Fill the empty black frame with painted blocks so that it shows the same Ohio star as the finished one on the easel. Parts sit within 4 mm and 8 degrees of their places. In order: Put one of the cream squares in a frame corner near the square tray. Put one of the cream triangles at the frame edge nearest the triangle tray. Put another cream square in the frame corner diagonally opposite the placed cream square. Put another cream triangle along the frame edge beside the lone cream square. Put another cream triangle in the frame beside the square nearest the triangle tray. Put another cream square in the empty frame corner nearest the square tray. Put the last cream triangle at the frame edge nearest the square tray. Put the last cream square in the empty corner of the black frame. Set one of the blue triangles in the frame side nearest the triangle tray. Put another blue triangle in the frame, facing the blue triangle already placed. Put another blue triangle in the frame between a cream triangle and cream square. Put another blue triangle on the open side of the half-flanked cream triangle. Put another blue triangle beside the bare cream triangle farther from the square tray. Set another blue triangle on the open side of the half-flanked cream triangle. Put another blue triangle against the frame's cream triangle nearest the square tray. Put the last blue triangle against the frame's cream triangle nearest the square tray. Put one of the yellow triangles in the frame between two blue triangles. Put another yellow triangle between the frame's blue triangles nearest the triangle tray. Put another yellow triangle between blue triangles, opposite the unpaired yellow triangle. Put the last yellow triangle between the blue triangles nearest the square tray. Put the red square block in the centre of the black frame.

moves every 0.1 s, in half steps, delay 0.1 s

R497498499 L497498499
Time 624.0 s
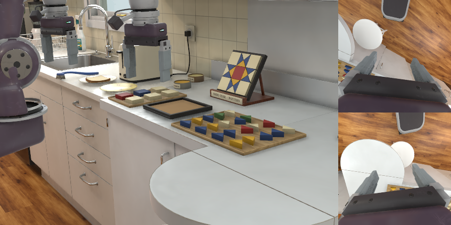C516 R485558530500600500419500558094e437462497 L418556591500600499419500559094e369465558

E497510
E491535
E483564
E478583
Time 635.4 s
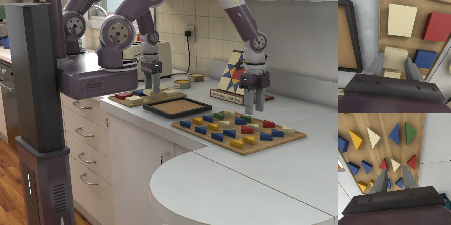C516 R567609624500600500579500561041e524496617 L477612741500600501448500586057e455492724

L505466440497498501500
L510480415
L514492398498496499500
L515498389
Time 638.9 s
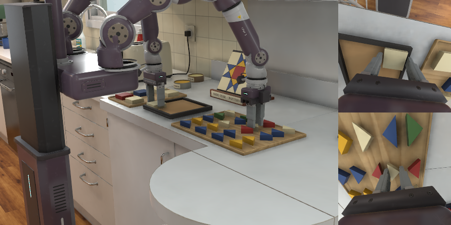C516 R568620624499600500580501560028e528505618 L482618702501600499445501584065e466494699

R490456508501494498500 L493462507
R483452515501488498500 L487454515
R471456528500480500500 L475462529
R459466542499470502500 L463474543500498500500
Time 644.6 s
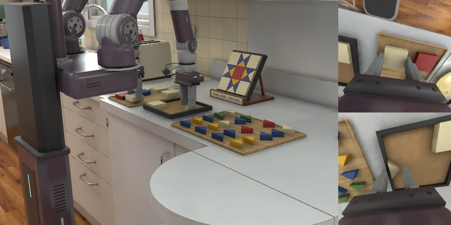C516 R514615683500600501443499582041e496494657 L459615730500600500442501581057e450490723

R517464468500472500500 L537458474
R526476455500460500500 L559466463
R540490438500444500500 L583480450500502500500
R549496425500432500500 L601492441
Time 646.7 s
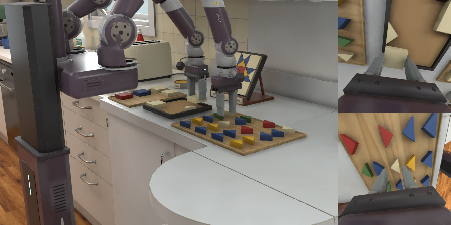C516 R545612636501600501416501446041e516492626 L523612694501600500444500583057e476503690

hold
hold
R496498502 L496498502
hold
R496496502 L496498502
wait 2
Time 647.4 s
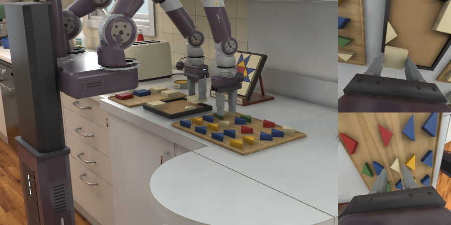C516 R545612636500600501416501446041e516492626 L523612694501600500444500583057e476503691

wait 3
L497504501
R497502501 L497510501
R498516499 L497516501
R499530497 L498520499
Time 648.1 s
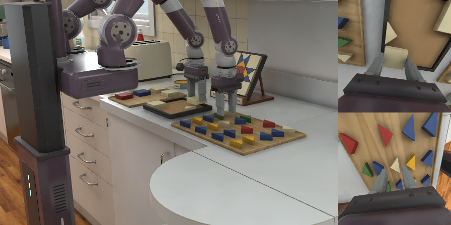C516 R545614636501600501416501446041e517493626 L522614694500600500444500583057e477505691

R498532499 L501522498
R497526501 L503516499
R497518501 L502508501
R496510499 L500504500
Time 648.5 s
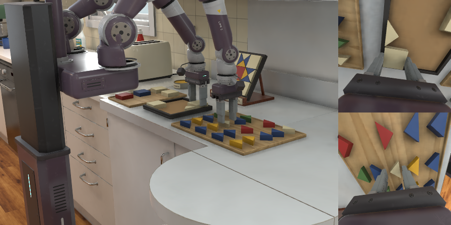C516 R545620636500600501416501446041e519498627 L523618694500600500444500583057e478508691

R497502501
hold
R497498501500500500483 L497498501500500500510
L497498501500500500508
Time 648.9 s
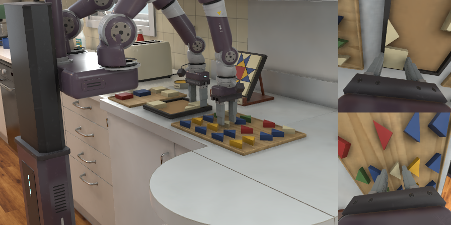C516 R545621636500600501416501446027e520499627 L524618694501600500444500583068e478509691

hold
hold
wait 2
R497484501 L497488501
R496470502 L496474502500500500505
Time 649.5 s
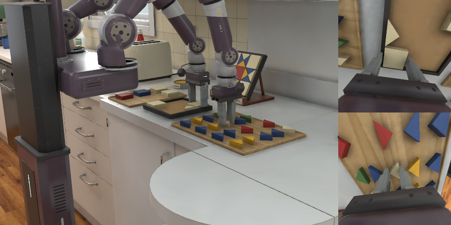C516 R545620636500600501416501446028e519498627 L524618694500600500444500583065e478508691

R490458508 L493460507
R479454517 L488456518
R461456532 L482464536
R444464549 L474476555500502500500
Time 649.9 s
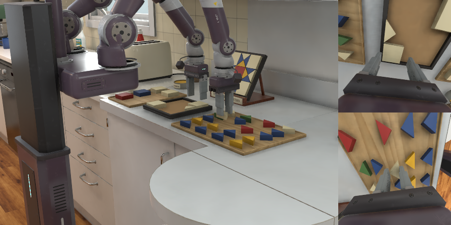C516 R541611639501600501416501446028e513490628 L522610698501600500444500583070e475501693

R425480570499498502500 L465488576
R411492584 L457496592
R403498591 L451498607
R402500590 L446498614
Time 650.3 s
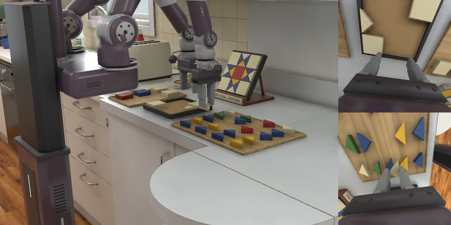C516 R524608656501600500416501445028e503486640 L514609716501600499445501584070e471498704

R400500589 L446498618500502500500
R400498589 L445500615
R402498590 L449500610
R403500589501498503500 L454500599
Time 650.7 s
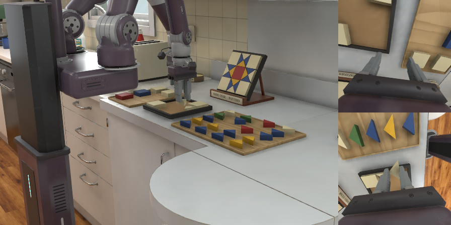C516 R504608674501600500416501445028e489486653 L503609740501600499446502584070e464498719

R416504576 L462506581
R433508559 L470512562
R457512538 L479518541
R473516522502500501500 L489518524
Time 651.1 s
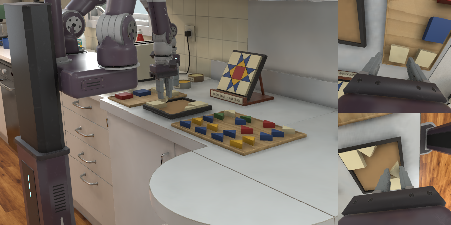C516 R490610687500600500417500444028e480489661 L496611755501600498446502584070e460501728

R486514510 L496512509
R496508502 L499504502502502501500
hold
hold
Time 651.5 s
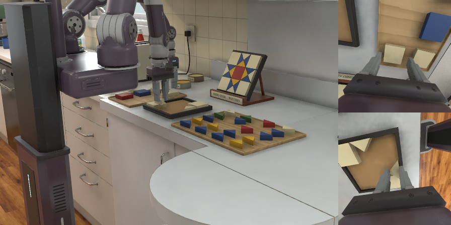C516 R488612689500600500417500444028e479491663 L496613756500600499447501585070e461503729

hold
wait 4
R501498496 L501498496
R502498494 L500498493
hold
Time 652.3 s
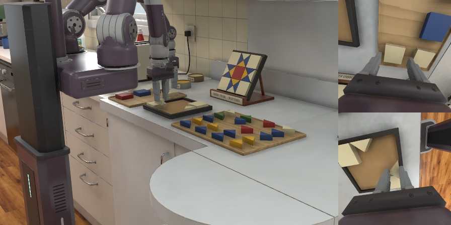C516 R488612689500600500417500444028e479490662 L496613756500600499447501585070e461503729

L499498497
hold
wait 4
R498508496
R498516496
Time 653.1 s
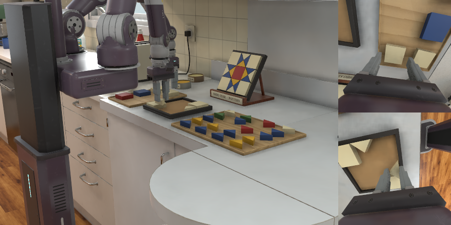C516 R488612689500600500417500444028e479491663 L496613756500600499447501585070e461503729

R498522499
R498522499
R497520498
R496516495
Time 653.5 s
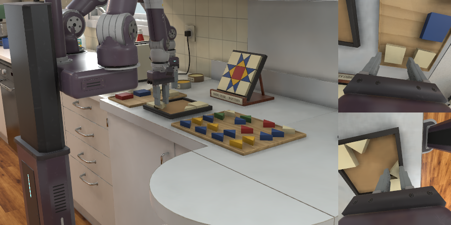C516 R488617689500600500417500444028e480495665 L496613756500600499447501585070e461503729

R496510495
R498504496500502500510
R499500497500502500508
hold
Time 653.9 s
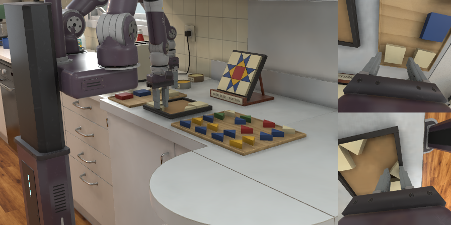C516 R488619688500600500416500445037e480496666 L496613756501600499447501585070e461503729

hold
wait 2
R498488499
R499476497500500500505
R506464492
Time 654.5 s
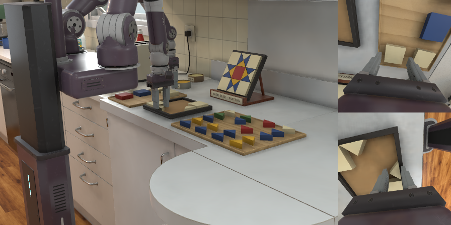C516 R488618688500600500416500445036e480494665 L496613756500600499447501585070e461503729

R517458482
R536462469
R555476458
R577488441
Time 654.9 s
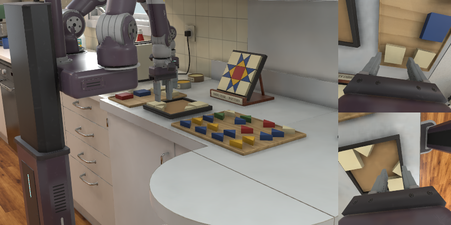C516 R493610684500600500417500445041e484488658 L496613756501600499447501585070e461503729

R592496430
R599498422501502498500
R600500421
R599500420
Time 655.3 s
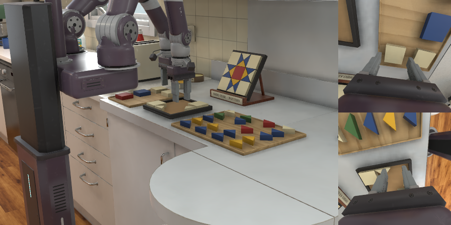C516 R513609670499600501416500446041e497487647 L496613756500600499447501585070e461503729

R600500421498502499500
R600500421
R602500422
R602498422498502496500
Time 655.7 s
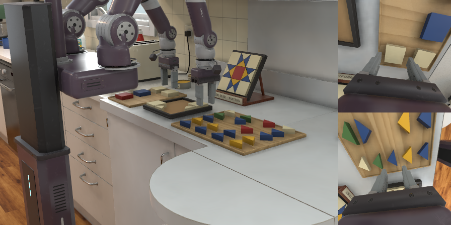C516 R534609654499600501416500446041e510490635 L496613755501600499447501585070e461503729

R600498421
R600500421
R602500422499502497500
R602500422
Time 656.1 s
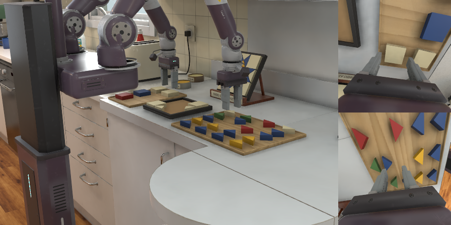C516 R556609638500600501415500447041e520495624 L496613755501600499447501585070e461503729

R601500424498502499500
R599500422498502499500
R598498424
R584500434
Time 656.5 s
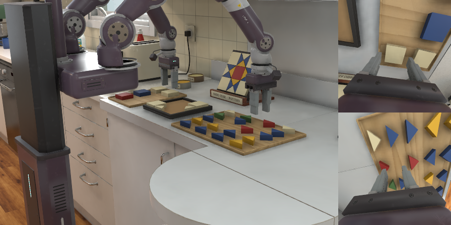C516 R577609622499600501415500448041e529504614 L496613755501600499447501585070e461503729

R567504449
R544510467499502497500
R526514479
R511512491
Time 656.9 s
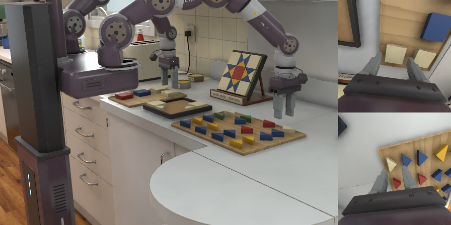C516 R590611612500600501414500449041e534513609 L496613755500600499447501585070e461503729

hold
R497500501
hold
hold
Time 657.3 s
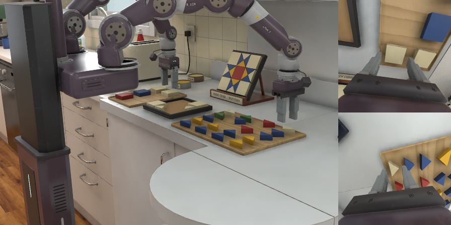C516 R591612611500600501414501449041e534514609 L496613755500600499447501585070e461503729

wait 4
R496496502
hold
R496498502
hold
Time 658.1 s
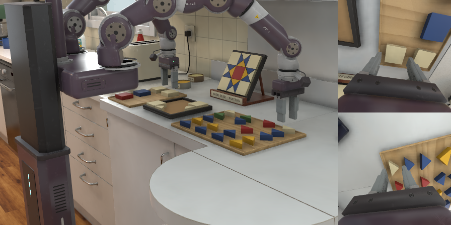C516 R591612612500600501414501449041e534514609 L496613755500600499447501585070e461503729

hold
R497508505
R494522508
R494532508
R497532505
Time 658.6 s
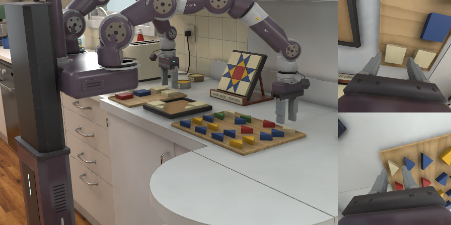C516 R591616613500600501414501449041e535517610 L496613755500600499447501585070e461503729

R497522501
R497510501
R497502501
hold
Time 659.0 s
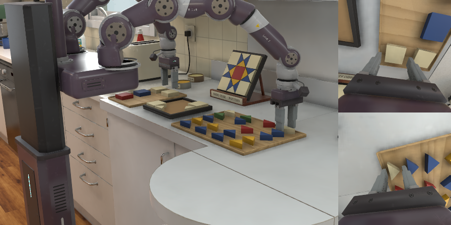C516 R591620613500600501414501449041e535520610 L496613755500600499447501585070e461503729

hold
R497498501500500500484
hold
hold
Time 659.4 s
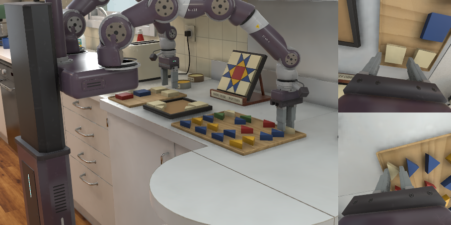C516 R591620613500600501414501449027e535520610 L496613755500600499447501585070e461503729

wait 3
R497484498
R496470499
R492456509
R483452522
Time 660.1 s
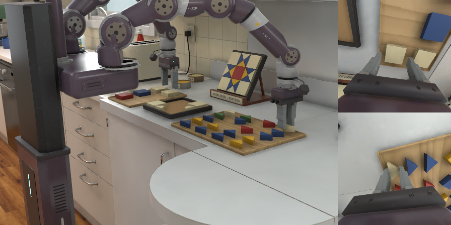C516 R590617613500600501414501449027e534516610 L496613755500600499447501585070e461503729

R468456539500498500500
R453466558
R439478579
R424490596
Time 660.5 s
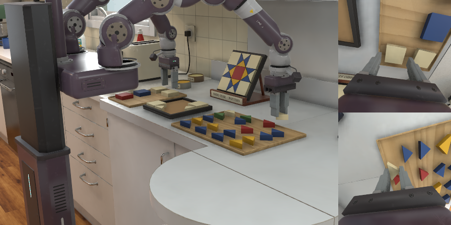C516 R583609623501600501414501448027e529505617 L496613755500600499447501585070e461503729

R419498604499498502500
R418498606
R417498608
R418498606502498501500
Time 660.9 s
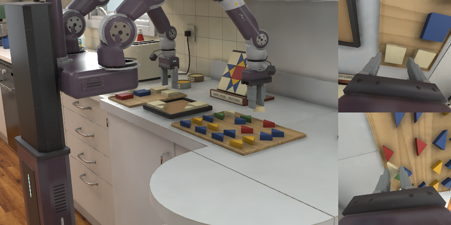C516 R567608645501600500415501447027e521498631 L496613755500600499447501585070e461503729

R418500606
R418500606
R418500606502498501500
R419498604
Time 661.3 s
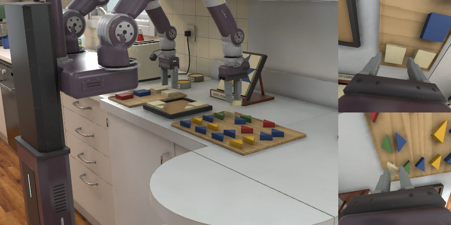C516 R550608667501600500415501447027e512496644 L496613755500600499447501585070e461503729

R420498606
R420498606502498501500
R419500607
R420500603
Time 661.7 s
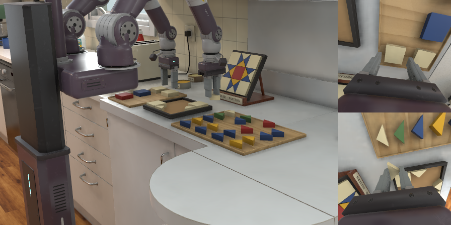C516 R533608689501600500416501445027e501497657 L496613756500600499447501585070e461503729

R430502588500498500500
R445506569
R464514548
R478518529
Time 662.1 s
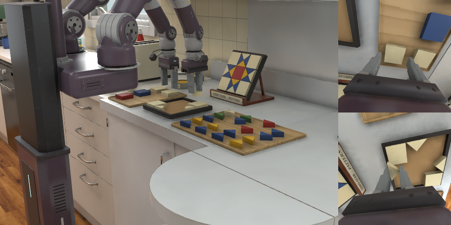C516 R520609706501600499417501445027e494502666 L496613756501600499447501585070e461503729

R490512510
R496506502502500501500
hold
hold
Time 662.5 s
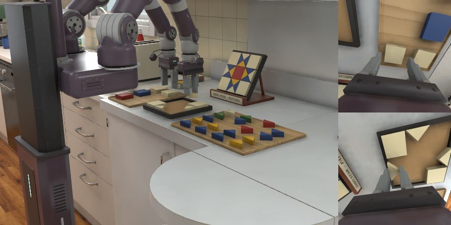C516 R518612709500600500417500445027e494504668 L496613756500600499447501585070e461503729

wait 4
R499498497
R502498494
hold
hold
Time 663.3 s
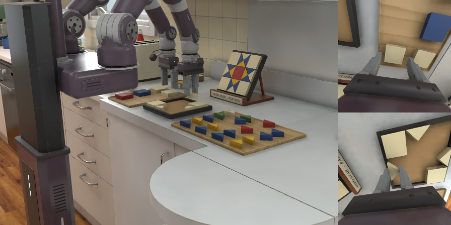C516 R518612709500600500417500445027e494503667 L496613756500600499447501585070e461503729

hold
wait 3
R499506497
R498514499 L499500497
R498520499 L499512497
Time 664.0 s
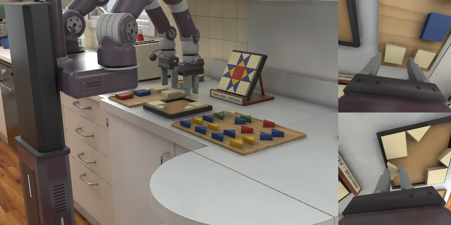C516 R518614709500600500417500445027e494505668 L496613756500600499447501585070e461503729

R499522497 L501524498
R501520498 L501526498
R503516499 L499522497
R501510498 L499514497
